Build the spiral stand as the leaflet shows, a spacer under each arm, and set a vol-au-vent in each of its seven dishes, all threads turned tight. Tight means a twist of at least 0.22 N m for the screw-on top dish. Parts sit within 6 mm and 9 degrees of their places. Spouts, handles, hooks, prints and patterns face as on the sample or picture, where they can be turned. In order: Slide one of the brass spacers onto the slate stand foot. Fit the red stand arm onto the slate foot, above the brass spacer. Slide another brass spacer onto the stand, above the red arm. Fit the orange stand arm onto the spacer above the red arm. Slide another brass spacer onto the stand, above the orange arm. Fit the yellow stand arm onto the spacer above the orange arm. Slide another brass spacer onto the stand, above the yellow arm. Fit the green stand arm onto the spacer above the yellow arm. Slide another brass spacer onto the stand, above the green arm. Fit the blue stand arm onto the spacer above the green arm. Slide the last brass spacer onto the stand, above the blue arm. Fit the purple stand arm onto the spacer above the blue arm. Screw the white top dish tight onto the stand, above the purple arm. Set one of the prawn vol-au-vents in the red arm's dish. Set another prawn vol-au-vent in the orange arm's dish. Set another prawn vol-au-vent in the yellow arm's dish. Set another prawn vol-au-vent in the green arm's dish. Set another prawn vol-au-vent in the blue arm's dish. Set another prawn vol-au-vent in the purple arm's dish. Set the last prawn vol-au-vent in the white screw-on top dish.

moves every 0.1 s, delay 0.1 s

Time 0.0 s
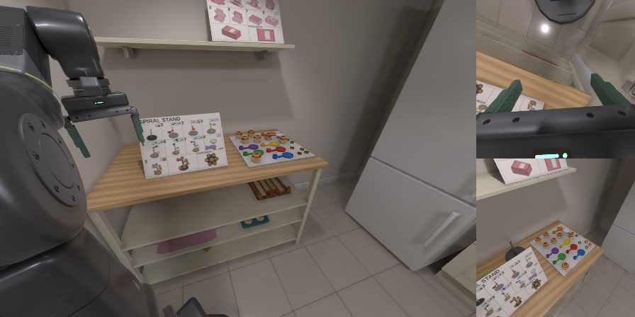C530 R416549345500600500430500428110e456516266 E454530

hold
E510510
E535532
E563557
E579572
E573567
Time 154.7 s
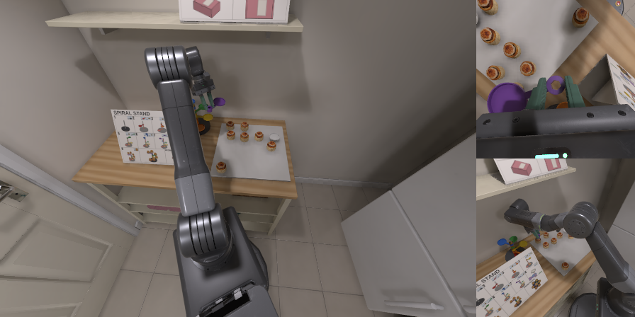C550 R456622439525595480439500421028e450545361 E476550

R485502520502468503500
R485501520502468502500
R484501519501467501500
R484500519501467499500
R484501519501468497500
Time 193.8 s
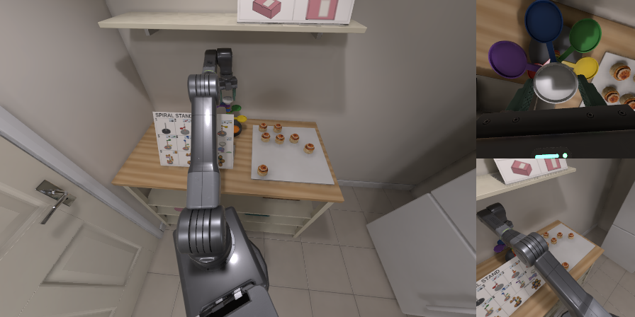C550 R480632472500600500596500527079e467569380 E476550

hold
R500499498500498500500
R500499498500486500500
R500499499500472500500
R499499499500461500500
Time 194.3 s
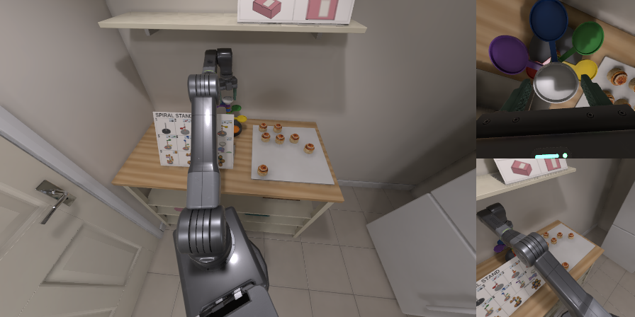C550 R480632472500600500588500547079e468569380 E476550

R499499498500453500500
R499498498500450500500
R500498499500449500500
R500499499500449500500
R500500498500449500500
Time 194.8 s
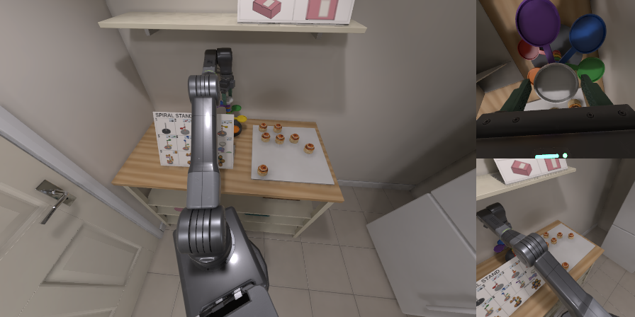C550 R480632472500600499514501599079e468570380 E476550

R499499498500449500500
R499499498500450500500
R499499498500450500500
R500499499500449501500
R500498499500449501500
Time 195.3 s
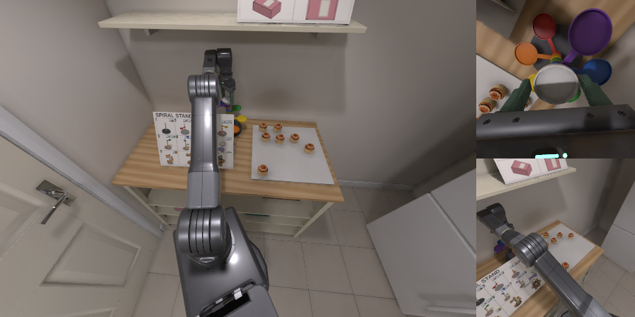C550 R480632472500600499426500567079e468570380 E476550

R500499498500449500500
R499499498500449500500
R499499498501449500500
R499499498501450500500
R500498498500450500500
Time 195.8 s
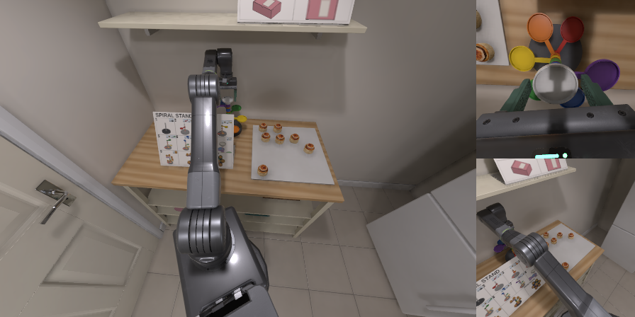C550 R480632472500600500403500477079e468569380 E476550

R500499499500449499500
R500500499500449500500
R499499498500449500500
R499499498500449500500
R499498498501449500500
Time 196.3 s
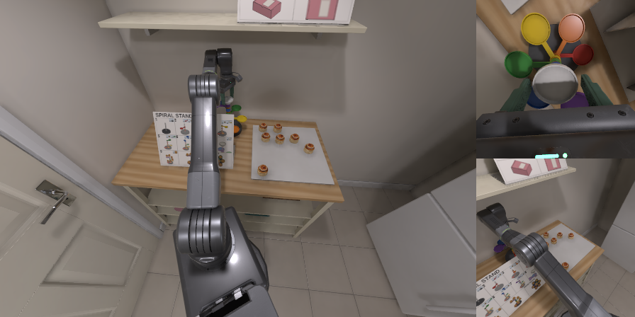C550 R480632472500600500465500406079e468569380 E476550

R499499499501450500500
R500498498500450500500
R500499498500449500500
R500499499500450500500
R499499499500453500500
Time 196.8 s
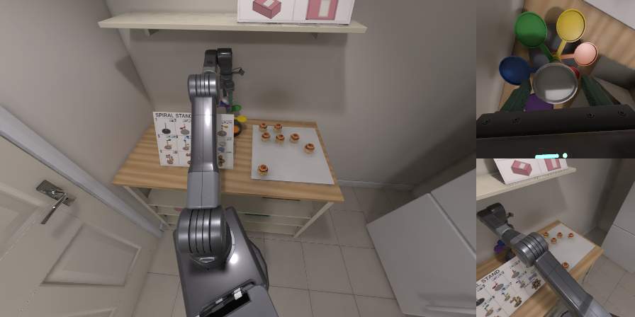C550 R480632472500600500557500418079e468569380 E476550

R499499498500462500500
R499499498501473500500
R499499498501486500500
hold
R500499499500499500500
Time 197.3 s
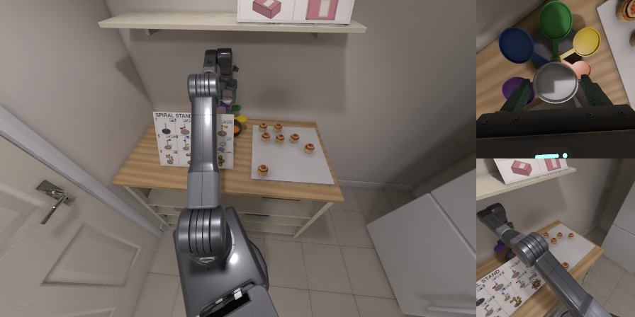C550 R480632472500600500586500449079e468568380 E476550

R500499499500500500496
hold
R499498498500500500496
R499498498500500500496
R499499498500500500496
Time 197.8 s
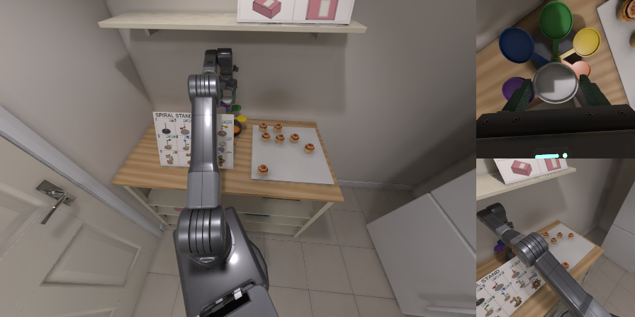C550 R480632472500600500586500449075e468569380 E476550

hold
R500499499500500500496
R500499499500500500496
hold
R500499498501500500496
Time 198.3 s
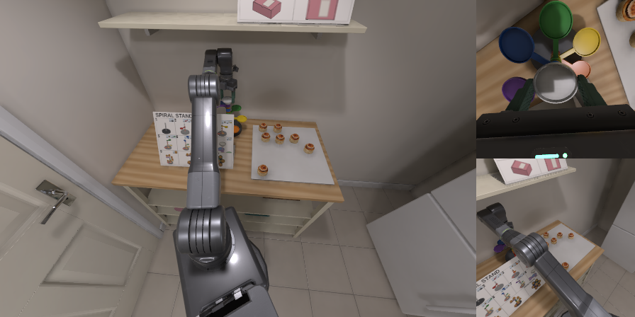C550 R480632472500600500586500450068e468569380 E476550

hold
R499499498500500500496
R499499498500502500505
R499499498500514500500
R500499498500528500500
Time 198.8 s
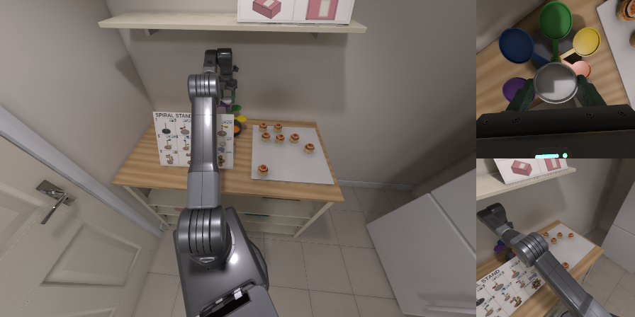C550 R480632472500600500581500442067e468569380 E476550

R500499498500540500500
R500499498500547500500
R500499498500550500500
R500499498500551500500
R500499498500551500500
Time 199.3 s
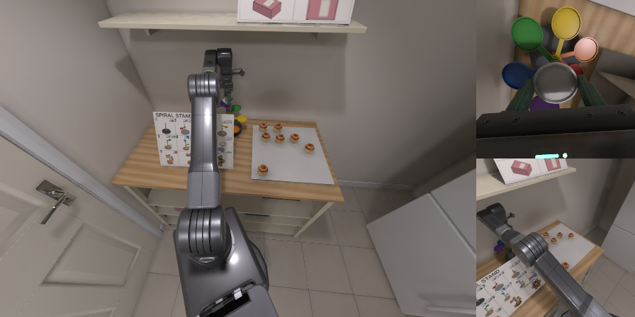C550 R480632472500600500508500400067e468569379 E476550

R500499498500551500500
R500499498500551500500
R500499497500551500500
R500499497500550500500
R500499497500550500500
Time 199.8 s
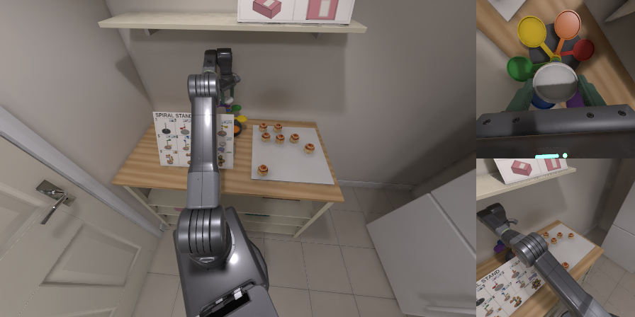C550 R480632472500600500422500437067e468569379 E476550

R500499497500551500500
R500499497500551500500
R499499497500551500500
R499499497500551500500
R499499497500551500500
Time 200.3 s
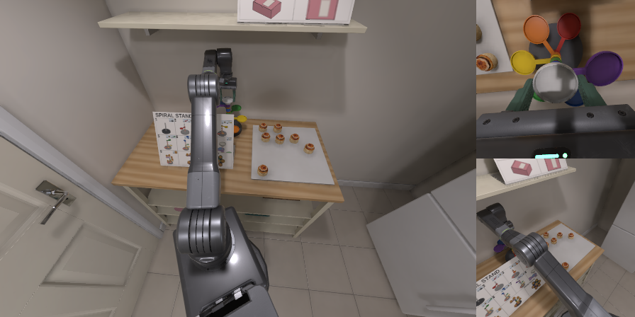C550 R480632472501600500404500530067e467569379 E476550

R499499497500551501500
R499499497500551501500
R499499497500551501500
R499499497500550501500
R499499497500550501500
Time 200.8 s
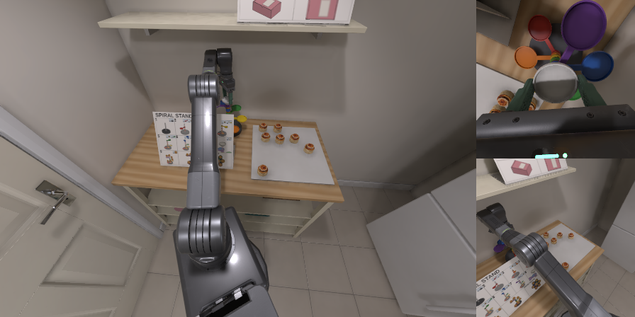C550 R480632472500600500471500596067e468569380 E476550

R499499497500551500500
R498499498500551500500
R498499498500551500500
R498499498500551500500
R499499498500550500500
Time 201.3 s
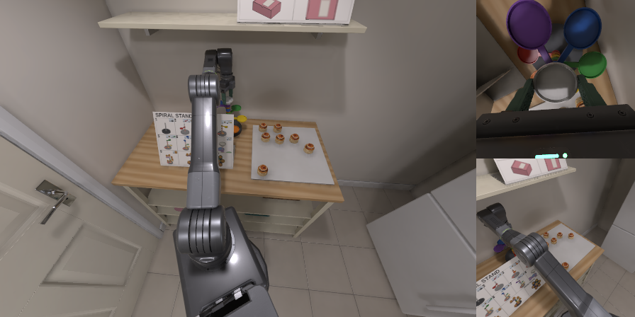C550 R480632472500600500563500578067e468569380 E476550

R499499498500547500500
R499499498500538500500
R499499498500527500500
R499499498500514500500
hold
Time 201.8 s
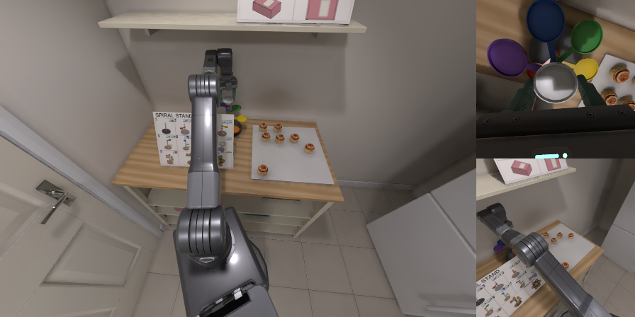C550 R480632472500600500596500527067e468569380 E476550

R499499498500501500500
hold
hold
R499499498500500500512
hold
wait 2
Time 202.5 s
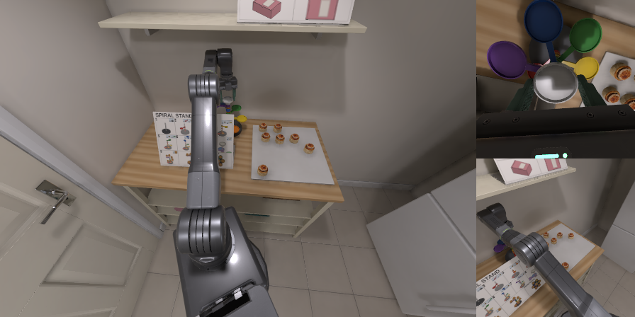C550 R480632472500600500596500526077e468569380 E476550

hold
hold
R500499499500497500500
R500499499500486500500
R499499498501473500500
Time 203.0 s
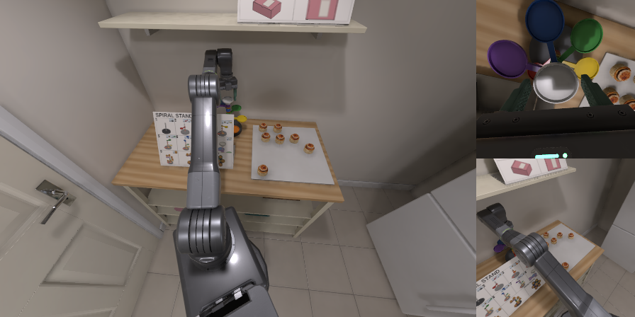C550 R480632472500600500594501535079e468569380 E476550

R499499498501461500500
R499498498500453500500
R500499499500450500500
R500499499500449500500
R500499498500449500500
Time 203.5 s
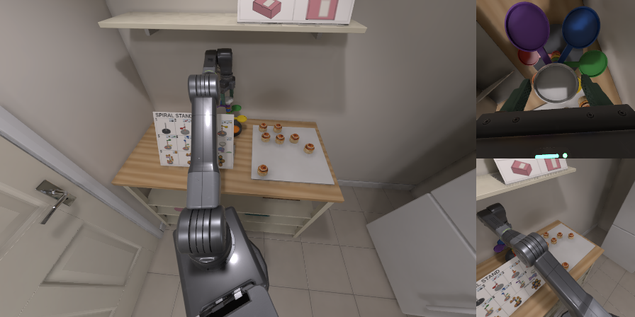C550 R480632472500600500533500594079e468569380 E476550

R499499498500449500500
R499498498500449500500
R499498498500449500500
R500499499501449500500
R500499499501449500500
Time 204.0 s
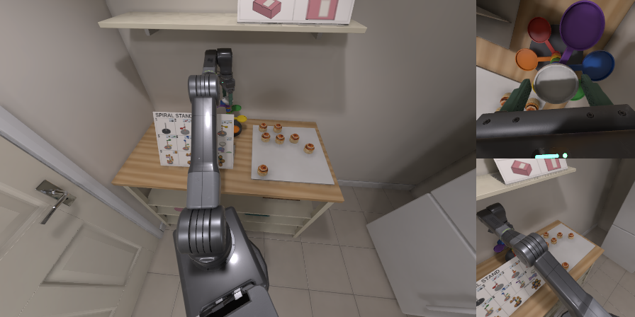C550 R480632472500600500440500580079e468569380 E476550

R500499498500450500500
R499499498500450500500
R499499498500449500500
R499498498500449500500
R500498498500449500500
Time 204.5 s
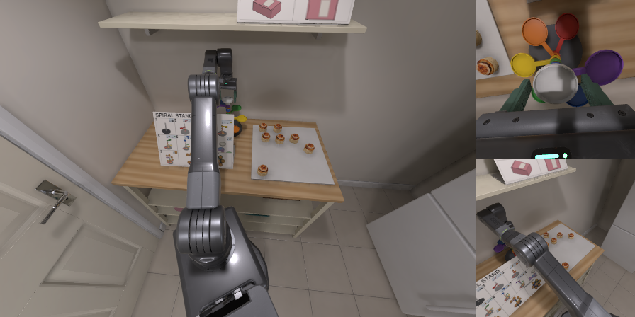C550 R480632472500600500400500496079e468569380 E476550

R500499499500449500500
R500499499501450499500
R499499498501450500500
R499498498500449500500
R500499498500449500500
